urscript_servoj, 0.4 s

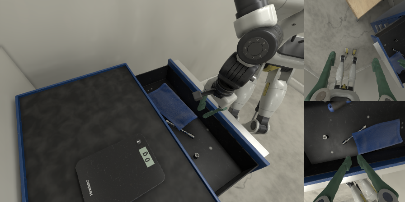R joints -21 137 24 122 -51 11 19, 433 -412 147, -10 -5 -99, -70 -70 11, 20. L joints 145 -6 -100 78 -84 34 172, 516 -36 331, -8 0 -100, 0 -100 0, 124. Torso joints 451. Camera 837 -551 668, -59 -12 -80, -27 96 6
servoj([-0.3737, 2.3896, 0.4172, 2.1365, -0.8949, 0.1970, 0.3356]) # right
rq_move(214) # right
servoj([2.5373, -0.0962, -1.7523, 1.3617, -1.4637, 0.5932, 3.0100]) # left
rq_move(0) # left
set_torso([0.451])

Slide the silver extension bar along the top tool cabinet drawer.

servoj([-0.6617, 2.5373, 0.7345, 1.8954, -1.1027, 0.2440, 0.3771]) # right
servoj([2.5385, -0.0948, -1.7496, 1.3655, -1.4640, 0.5928, 3.0133]) # left
